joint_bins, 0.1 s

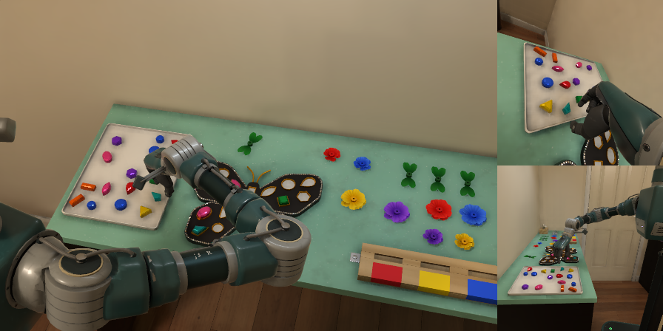R joints 67 42 -86 107 69 -45 3, 491 9 836, 1 3 -100, 44 90 3, 21, tips 14 22 124, 15 71 126, 6 44 74, -10 40 66, -22 39 59. Torso joints 667. Base. Camera -218 -618 1967, 57 31 -76, 44 -90 -4

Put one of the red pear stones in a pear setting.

127 118 129 126 116 122 144 56 128 128 128 128 128 128 128 128 128 128 128 128 128 128 128 128 128 128 128
